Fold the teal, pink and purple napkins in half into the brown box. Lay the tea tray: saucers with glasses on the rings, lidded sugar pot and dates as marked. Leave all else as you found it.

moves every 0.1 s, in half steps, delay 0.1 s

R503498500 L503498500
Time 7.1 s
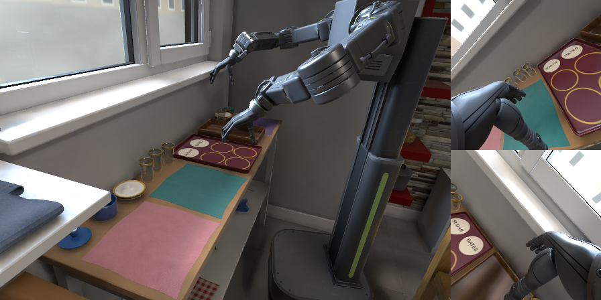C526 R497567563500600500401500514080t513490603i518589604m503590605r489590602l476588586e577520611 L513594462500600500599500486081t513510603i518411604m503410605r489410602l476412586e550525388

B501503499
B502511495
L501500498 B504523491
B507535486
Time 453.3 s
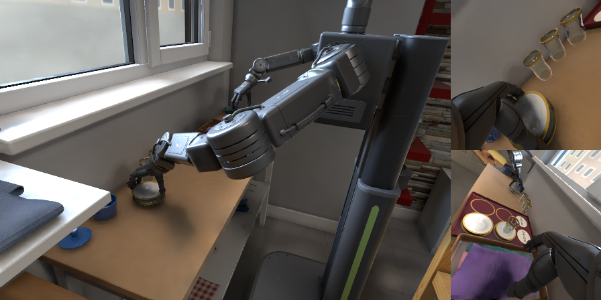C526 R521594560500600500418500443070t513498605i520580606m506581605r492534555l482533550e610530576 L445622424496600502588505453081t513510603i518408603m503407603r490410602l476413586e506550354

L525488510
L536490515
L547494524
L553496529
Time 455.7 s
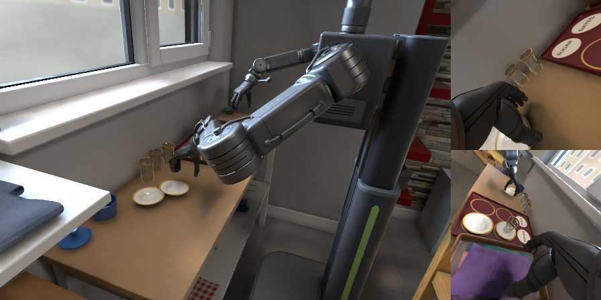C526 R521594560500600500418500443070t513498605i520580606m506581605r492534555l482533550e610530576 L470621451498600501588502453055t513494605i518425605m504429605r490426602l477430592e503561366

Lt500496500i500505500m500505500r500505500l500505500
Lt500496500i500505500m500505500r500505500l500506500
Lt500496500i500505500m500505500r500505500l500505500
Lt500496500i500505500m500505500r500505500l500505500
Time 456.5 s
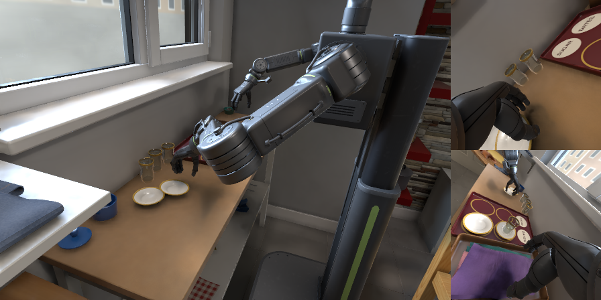C526 R521594560500600500418500443070t513498605i520580606m506581605r492534555l482533550e610530576 L470621451498600501588502453033t513485605i518438605m504441605r490438602l476442592e503561366

Lt500495500i500505500m500505500r500505500l500505500
Lt500495500i500505500m500506500r500505500l500505500
Lt500495500i500505500m500506500r500505500l501505500
Lt500495500i500506500m500506500r500505500l501505500
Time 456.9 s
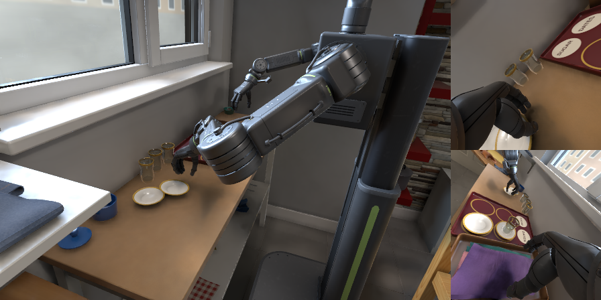C526 R521594560500600500418500443070t513498605i520580606m506581605r492534555l482533550e610530576 L470621451498600501588502453020t513479605i518444605m504448606r490445602l477449592e503561366

Lt500495500i500506500m500506500r500505500l500505500
Lt500495500i500506500m500506500r500505500l500505500
Lt500495500i500506500m500506500r500505500l500504500
Lt500494500i500506500r500505500
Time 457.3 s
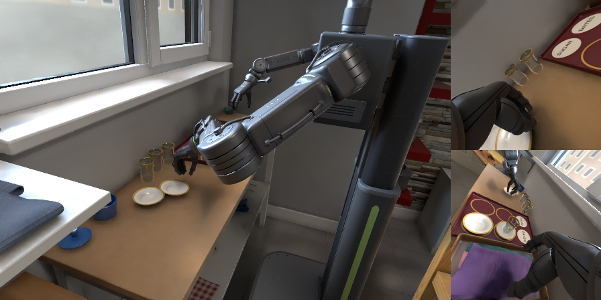C526 R521594560500600500418500443070t513498605i520580606m506581605r492534555l482533550e610530576 L470621451498600501588502453007t513473605i518452606m504456606r490451602l477455592e503561366

Lt500498500i500504500m500499500r500501500l500499500
L501500496500502500500t500505500i500492500m500488500r500492500l500488500
L499498492500504500500i500490500m500487501r500494500l499489500
L494498485500508500500t500502500i500494500m500494500l500494500
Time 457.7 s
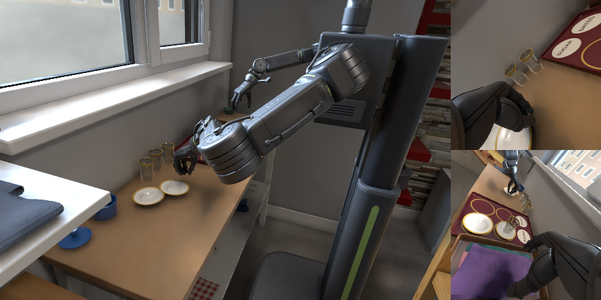C526 R521594560500600500418500443070t513498605i520580606m506581605r492534555l482533550e610530576 L470621451498600501588502453010t513473605i518451606m504450606r490449602l476449592e503560365

L493496479500512500500
L490496477498514499500t500503500i500496500m500497499r500495500l501495500
L490496474500516497500i500496500r500496500l500497500
L488494473500516497500t500505500i500496500m500496500r500496500l500495500
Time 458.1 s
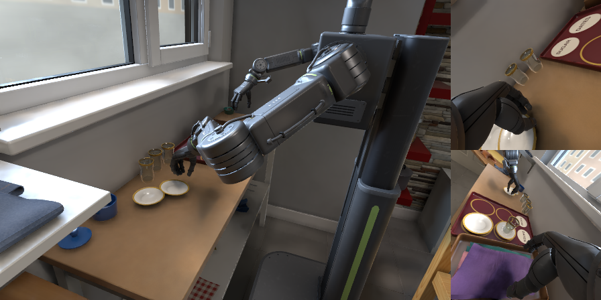C526 R521594560500600500418500443070t513498605i520580606m506581605r492534555l482533550e610530576 L469620448498600500585502448018t513476605i518445606m504445605r490445602l477443592e503558362

L488494473500518497500t500502500l500499500
L487496472498518499500t500504500i500496500m500496500r500496500l500495500
L486500469498518503500t500502500i500497500m500497500r500497500l500499500
L484504465496520505500t500505500i500496500m500496500r500496500l500495500
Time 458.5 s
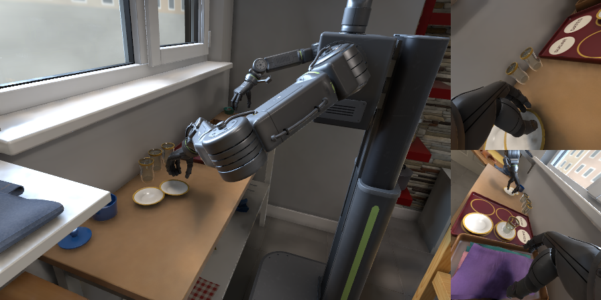C526 R521594560500600500418500443070t513498605i520580606m506581605r492534555l482533550e610530576 L466620444500600500580500440027t513480605i518441606m504441606r490441602l476439592e504554359

L482508461494522508500t500501500i500499500m500498500r500498500l500499500
L483510464494520508500t500505500i500496500m500496500r500496500l501495500
L486512469494516508500t500509500i500491500m500491500r500491500l501491500
L490512477495512506500t500514500i500486500m500487500r500487500l501488500
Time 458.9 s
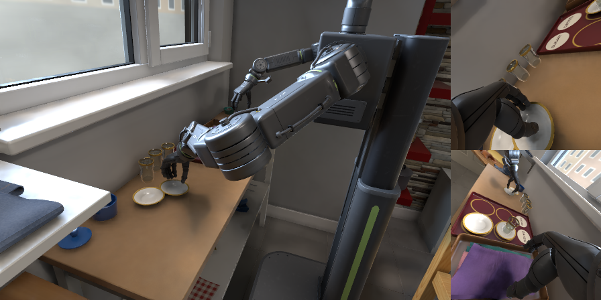C526 R521594560500600500418500443070t513498605i520580606m506581605r492534555l482533550e610530576 L463621438495600497572501431038t512486605i518435606m503435606r489435602l477433592e505552356

L495510486t500517500i500484500m500484500r500484500l500487498
L499508494t500518499i500485499m500483499r500486499l500488496
Lt500518497i500484497m500482498r500485498l499485493
Lt500517494i500483494m500482495r500482495l499485491
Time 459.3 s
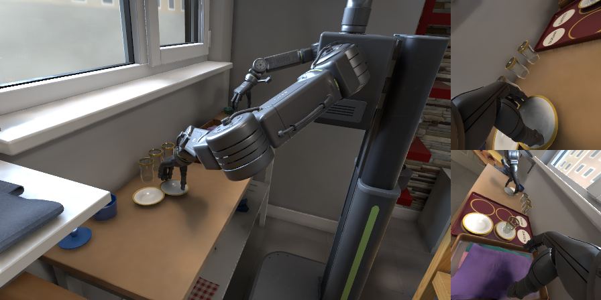C526 R521594560500600500418500443070t513498605i520580606m506581605r492534555l482533550e610530576 L463623436494600496570502429075t512505605i518417606m503417605r489418602l477419589e506552355

Lt501516492i500484491m500485493r500485494l499484489
Lm500490494r500488494
L501498498t499506496i500494496
Lt500501499i500498499
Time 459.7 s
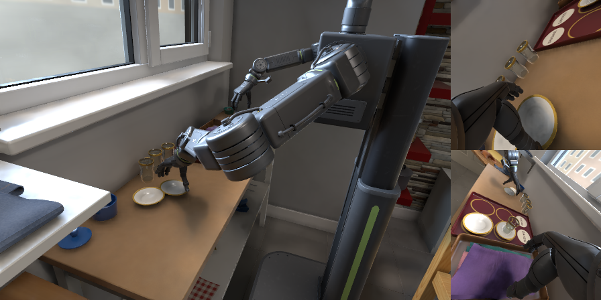C526 R521594560500600500418500443070t513498605i520580606m506581605r492534555l482533550e610530576 L463623436494600496570502429081t513523597i518399597m503398598r489399595l476403578e506552355

L501500498
L501504498m500501501l500499499
L501508498r500501501
L501514498t500499501i500501501l501500500
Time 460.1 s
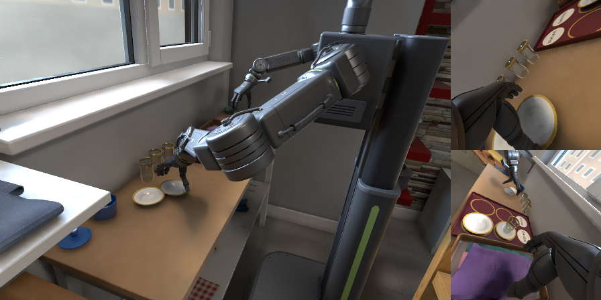C526 R521594560500600500418500443070t513498605i520580606m506581605r492534555l482533550e610530576 L463624436494600496570502429081t513522597i518399597m503399599r489398595l476402578e506552355

L501516498l500501500
L501518498i500501501m500501501r500501501
L501518498i500501501
L501518498t500499500l500499500
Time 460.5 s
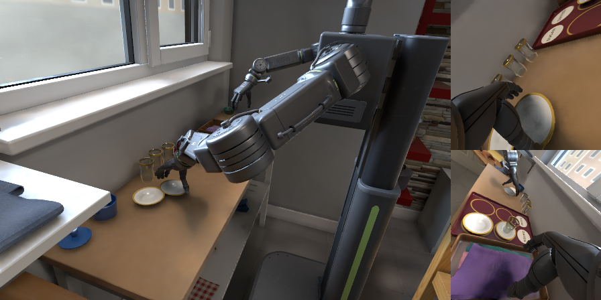C526 R521594560500600500418500443070t513498605i520580606m506581605r492534555l482533550e610530576 L463626436494600496570502429081t513521598i518400598m503400599r489399596l476403578e506554356

L501516498i500501500m500501500r500501500
L501514498500498500500i500501500
Ll500501501
hold
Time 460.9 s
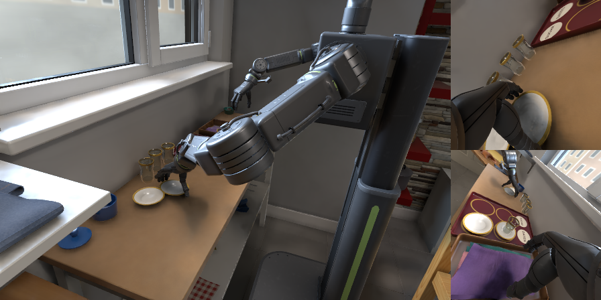C526 R521594560500600500418500443070t513498605i520580606m506581605r492534555l482533550e610530576 L462629436494600496571501429081t513520598i518401598m503401599r489400596l476403578e506555357

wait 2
Lt500497502i500503502m500503502r500503502l500503502
Lt500498501i500501500m500501500
Lt500501500r500500501l500501500
Lt500499501i500499500m500499500r500501501l500500501
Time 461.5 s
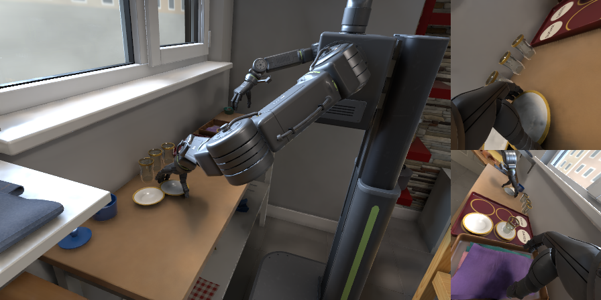C526 R521594560500600500418500443070t513498605i520580606m506581605r492534555l482533550e610530576 L462629436494600496571501429081t513519599i518403599m503402600r489402598l476406581e506555357

Lt500496502i500502502m500502501
Lt500491503i500505502m500503501
Lt500499500i500502501m500502501
Lt500499500i500501500m500499500
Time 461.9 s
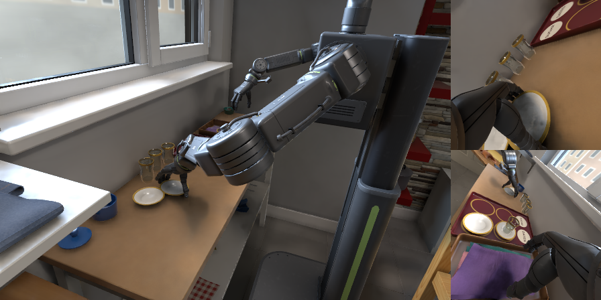C526 R521594560500600500418500443070t513498605i520580606m506581605r492534555l482533550e610530576 L462629436494600496571501429081t513514601i518406600m503404601r490403598l476406581e506555357

Lt500496501i500502501m500501500r500505503l500504503
Lt500490503i500505502m500502500
Lt500501501i500500501m500502502r500503501l500502501
Lt500505499i500496499m500502503r500506501l500505503
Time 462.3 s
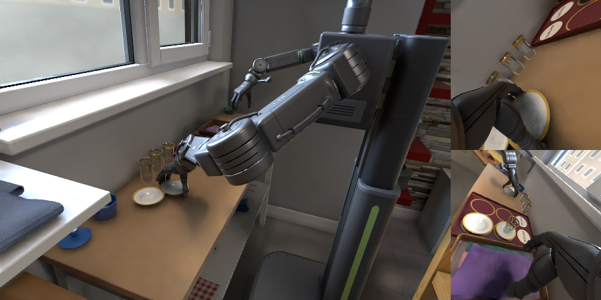C526 R521594560500600500418500443070t513498605i520580606m506581605r492534555l482533550e610530576 L463629436494600496571501429081t513511602i518406601m503405601r490408601l476410584e506555357

L501500498t500506498m500503503r500505501
Li500498499m500505503r500503501l500503502
Li500499499m500506502r500506501
Lm500506501r500506500
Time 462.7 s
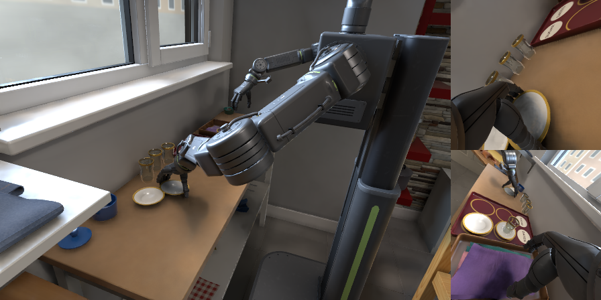C526 R521594560500600500418500443070t513498605i520580606m506581605r492534555l482533550e610530576 L462629436494600496571501429081t513517600i518403600m503411605r490415602l476413586e506555357

Lm500505500r500506500
Lm500505500r500505500
Lm500505500r500506500
Lm500505500r500501500
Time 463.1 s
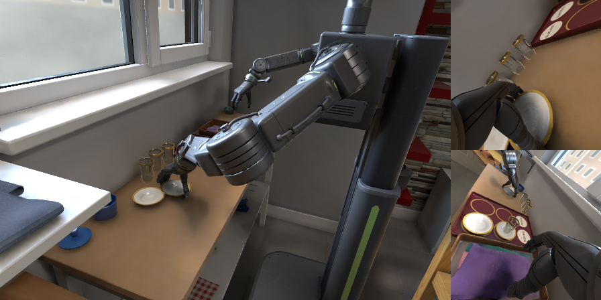C526 R521594560500600500418500443070t513498605i520580606m506581605r492534555l482533550e610530576 L462629436494600496571501429081t513517600i518403600m503417605r490420602l476413586e506555357

Lm500505500l500497498
Lm500505500
Lt500494502i500502501m500501500r500496500l500497498
Lt500488504i500505502
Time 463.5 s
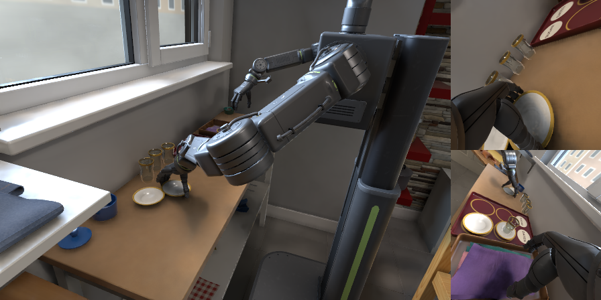C526 R521594560500600500418500443070t513498605i520580606m506581605r492534555l482533550e610530576 L462629436494600496571501429081t513517600i518403600m503420605r489419602l476411584e506555357

Lt500484504i500507502m500502500
Lt500488503i500505502m500506500
Lt499491502i500503501m500510500r500503501
hold
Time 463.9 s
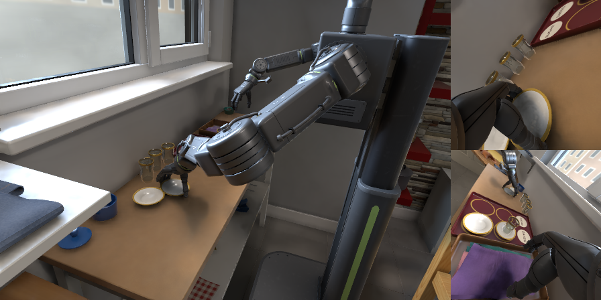C526 R521594560500600500418500443070t513498605i520580606m506581605r492534555l482533550e610530576 L462629436494600496571501429081t514511602i518409602m503417604r489417602l476410584e506555357

hold
L503498500501500498500t498492502
L503496500
L503494500502500497500
L503490500504500495500
L503488500504502495500
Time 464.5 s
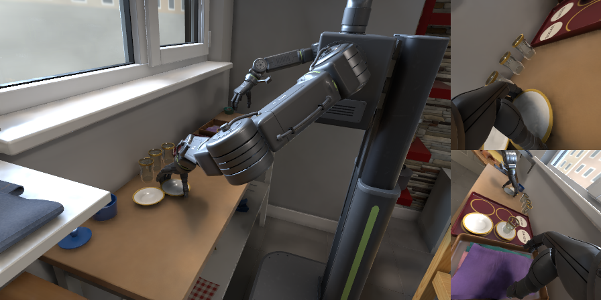C526 R521594560500600500418500443070t513498605i520580606m506581605r492534555l482533550e610530576 L463628436495600496571501429081t513512602i518409602m503418604r489418603l476410584e506555356

L503488500504502495500t497492502m501508501
L503488500504502495500
L503488500505500494500
L503488500
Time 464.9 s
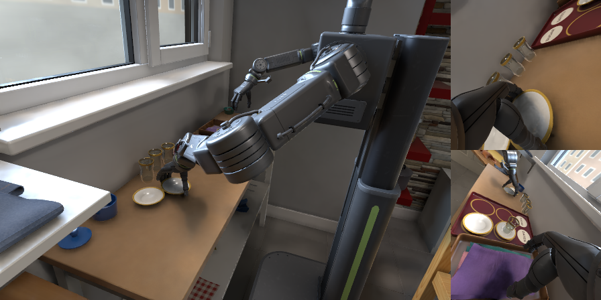C526 R521594560500600500418500443070t513498605i520580606m506581605r492534555l482533550e610530576 L463627437498600499570501429081t512513602i518410602m504418605r489418603l476410584e506553356

hold
L503494500501500498500
hold
hold
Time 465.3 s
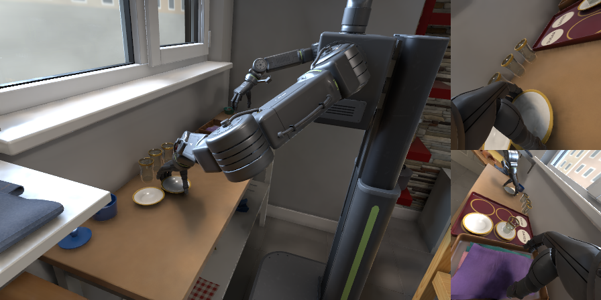C526 R521594560500600500418500443070t513498605i520580606m506581605r492534555l482533550e610530576 L463626437500600500570500429081t512512602i518410602m504418605r489418603l476410584e506553356

Lt499493502
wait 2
L505498504t500487504i500505503m500512500
L507498508500498500500
L512498520500496497500
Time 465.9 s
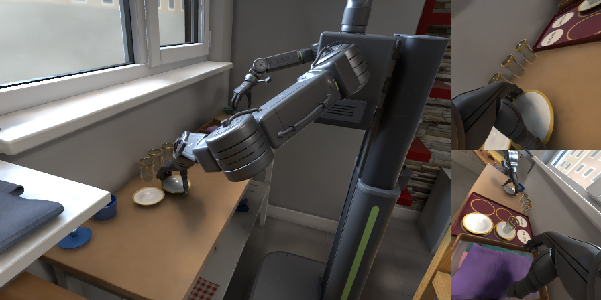C526 R521594560500600500418500443070t513498605i520580606m506581605r492534555l482533550e610530576 L463626437500600500570500429081t512510603i518412604m504423605r489419603l476410584e506553356

L516498528500492497500t501485503i500508503m500506500e488510521
L521498539498490499500t501488501
L521498539500490500500m500503500
L516498528500494500500t500496500
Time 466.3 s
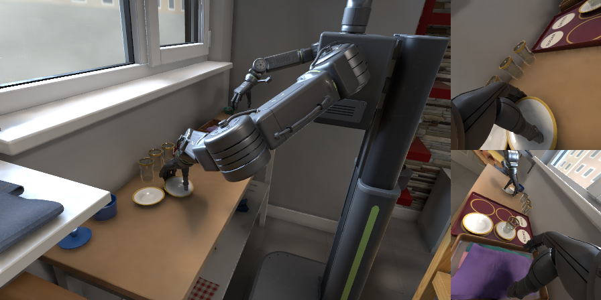C526 R521594560500600500418500443070t513498605i520580606m506581605r492534555l482533550e610530576 L466626442501600499573499432054t513492607i518419607m504432605r489419603l476410584e504555359

Lt500498499i500502500
Lm500501499
Li500501500m500502500
Lt500498499i500502500m500499500
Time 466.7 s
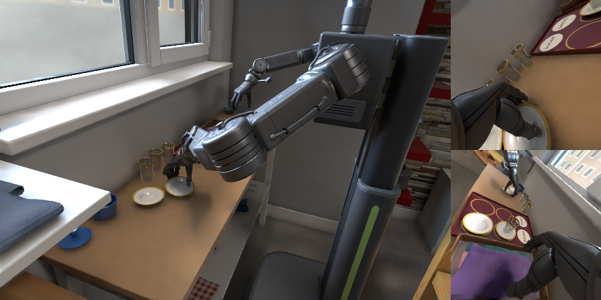C526 R521594560500600500418500443070t513498605i520580606m506581605r492534555l482533550e610530576 L467625444501600499574499433048t513489606i518422607m504433605r489419603l476410584e504556360

Lt500497499i500503499
L500500500t500497499i500504499
L497500500t500495499i500505499
L495500504i500504499
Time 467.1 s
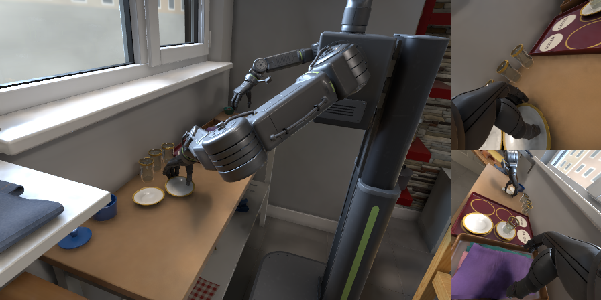C526 R521594560500600500418500443070t513498605i520580606m506581605r492534555l482533550e610530576 L467625444501600499574499433044t513485605i518427606m504432605r489419603l476410584e504556360

L494500505t500499499m500499500r500501500l500502501
L494500508t500504500i500502500r500506500l500509505
L494500508t500510500i500498500m500496500r500507499l500511506
L492502507t500510500i500497500r500506499l501512506
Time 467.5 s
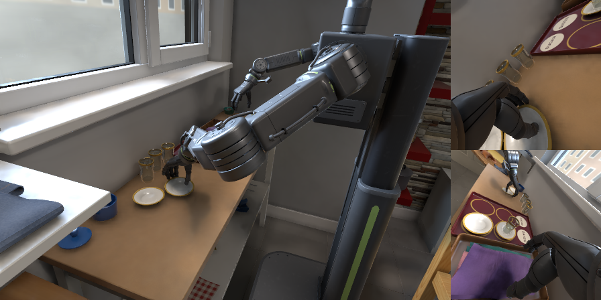C526 R521594560500600500418500443070t513498605i520580606m506581605r492534555l482533550e610530576 L466626446501600499574499433044t513487605i517430606m504430605r489424603l476417588e503556362

L494500505
L494498505
L495492504
L496484502t500499500r500501500l500501500
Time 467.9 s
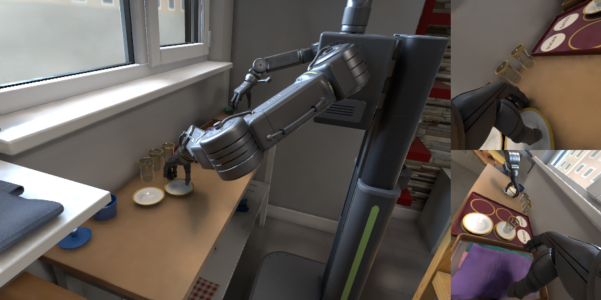C526 R521594560500600500418500443070t513498605i520580606m506581605r492534555l482533550e610530576 L465626446501600499574499433053t513493604i518427606m504428605r489427602l477425592e502557363

L499478502i500501500l500502500
L501472498500498503500i500500499m500501500r500501500l499500500
L506472492504492505500t500498500i500499500r500502500l500501500
L511476483507484511500t500493500i500502500m500502500r500504500l500503500
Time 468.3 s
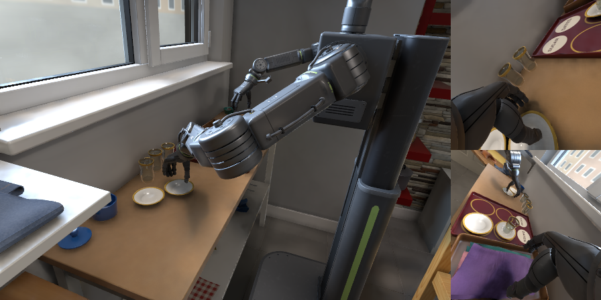C526 R521594560500600500418500443070t513498605i520580606m506581605r492534555l482533550e610530576 L464623447501600500575499433052t513493604i518428605m504428605r489427602l477426592e502555362

L518482476511476516500t500498500i500504500m500503500
L521486470513472523500t500497500i500503500m500501500r500503500l500503500
L525488468514468524500t499500500r500501500l499500500
L525490468515466527500t500499500i500501500m499500500r500503500l500503500
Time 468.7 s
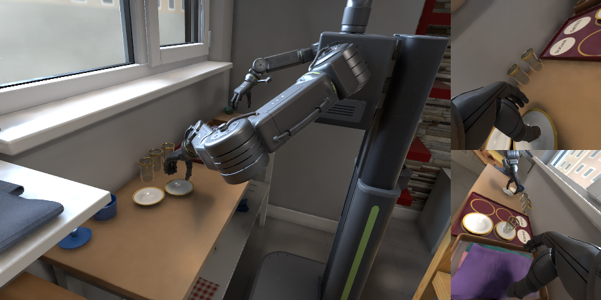C526 R521594560500600500418500443070t513498605i520580606m506581605r492534555l482533550e610530576 L467620443490599505583511445046t513488604i517430605m504430605r490432602l477430592e507557357

L525490468515466527500t500494500i500504500m500502500
L525492468516468528500t500497500i500503500m500503500r500503500
L526494470518476529500i500504500m500505500l500502500
L528498471518484532500t500498500i500502500m500501500r500503500l500503500
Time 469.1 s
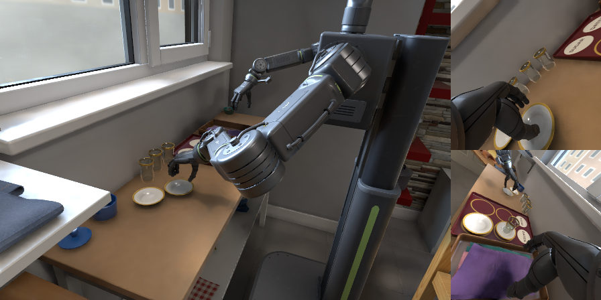C526 R521594560500600500418500443070t513498605i520580606m506581605r492534555l482533550e610530576 L469619439477597509588525459040t513485604i517433605m503433605r490434602l477433592e513561353

L529502472519494535500t500501500i500501500r500500501l500501500
L531506473519502538500t500501500m500500501r500503500l500502500e538508474
L531508473516508538500t500496500i500503500m500502500r500502500
L531510476516512538500t500497500m500503500r500503500l500502500
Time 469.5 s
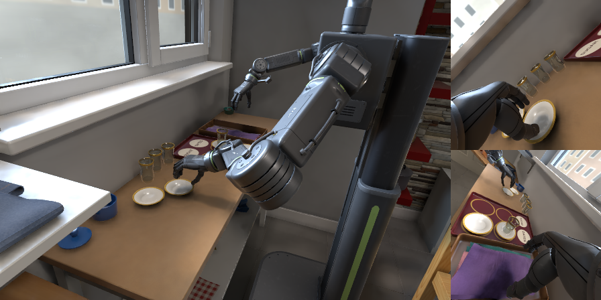C526 R521594560500600500418500443070t513498605i520580606m506581605r492534555l482533550e610530576 L473619435457589518582546466038t513485604i517436605m503434606r490437602l477435592e519563348

L528508481513512533500t500498500i500501500m500501500r500501500
L522506484510510526500t500494499i500504500m500503500
L516504489508506516500t499500500i500501500m500503500
Lt500497500i500502500m500502500
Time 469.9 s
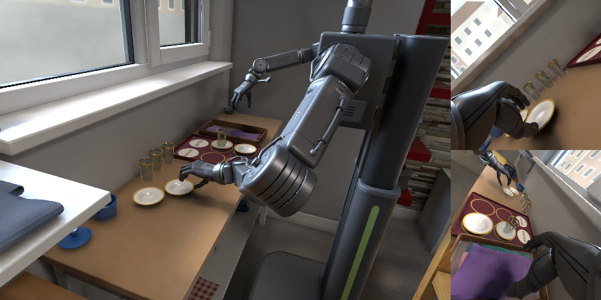C526 R521594560500600500418500443070t513498605i520580606m506581605r492534555l482533550e610530576 L476620432446581525573559465030t513480604i517439605m503437605r490438602l477436592e523563346

Lt500503500i500499500m500501500
Lt500502500
hold
hold
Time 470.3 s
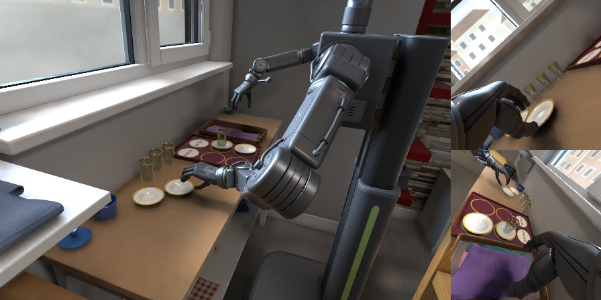C526 R521594560500600500418500443070t513498605i520580606m506581605r492534555l482533550e610530576 L477620432445579527571561466031t512482604i517438605m503438605r490438602l477436592e524563346

hold
L500504500
L500508500
L499512502
L497514500
L497514500
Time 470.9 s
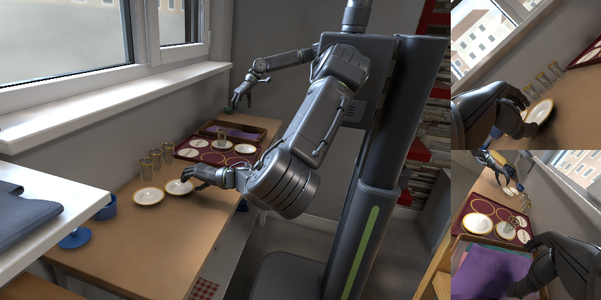C526 R521594560500600500418500443070t513498605i520580606m506581605r492534555l482533550e610530576 L477622432445579527571561466031t512482604i517438605m503438605r490438602l477436592e524564347

L498514499
L498514499
L500516500
L499514502502502501500
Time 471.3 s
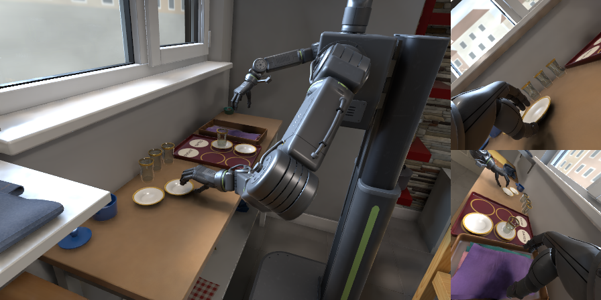C526 R521594560500600500418500443070t513498605i520580606m506581605r492534555l482533550e610530576 L476624432445579527571561466031t512482604i517438605m503438605r490438602l477436592e524566347

L499514502
hold
L501506498499500502500
L501502498
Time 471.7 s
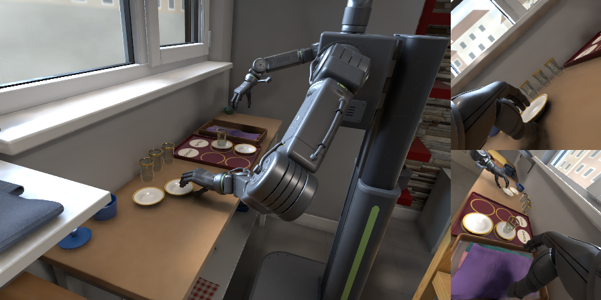C526 R521594560500600500418500443070t513498605i520580606m506581605r492534555l482533550e610530576 L476626433445579528570562465031t512482604i517438605m503438605r490438602l477436592e524567348

hold
L501500498500500500500
hold
Li500501500m500501500r500501500l500501500
Lt500496500i500502500
L498500499t500500501i500501500
L496502499t500499500i500501500r500503500l500503500
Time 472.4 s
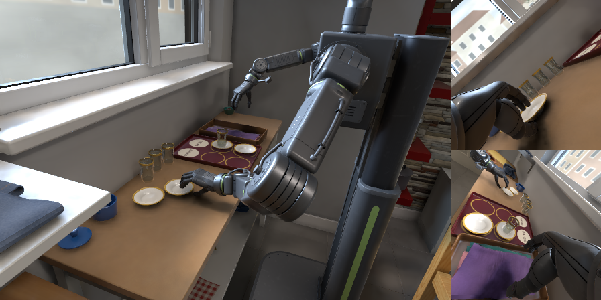C526 R521594560500600500418500443070t513498605i520580606m506581605r492534555l482533550e610530576 L476626433444579527570562465029t512481605i517440605m504439605r490439602l477437592e524567348

L494502501t501492498i500505499m500503499r500505500l500505500
L494504501t500496500i500503500m500503500r500503500l500503500
L496504502t500499500i500501500m500501500r500504500l500504500
L497504500t500494499i500503500m500502500r500504500l500504500
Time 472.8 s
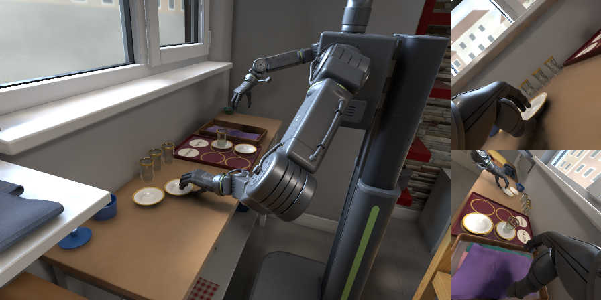C526 R521594560500600500418500443070t513498605i520580606m506581605r492534555l482533550e610530576 L475627433444579527570562465022t513477604i517443605m504442605r490443602l476442592e524567349

L500504500t500499500i500503500m500503500r500503500
L503504500t500498500i500504500m500505500r500504500l500504500
L504504498t500499501i500504500m500504500
Li500504500m500505500
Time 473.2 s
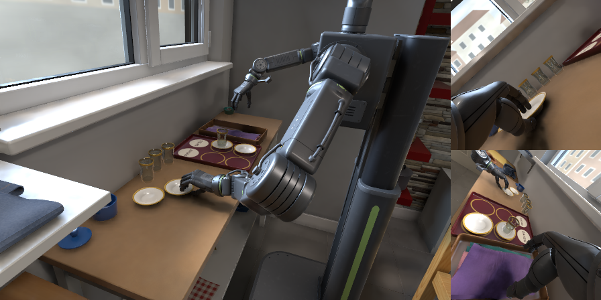C526 R521594560500600500418500443070t513498605i520580606m506581605r492534555l482533550e610530576 L475627433444578527570562465015t513474604i517447605m504446605r490448602l476447592e524568349

Lt500499500i500501500m500501500
Lt500493498i500504499m500502499r500502500l501502500
L501502498t501486496i500507498m500504499
Lt502480492i500511496m500506498
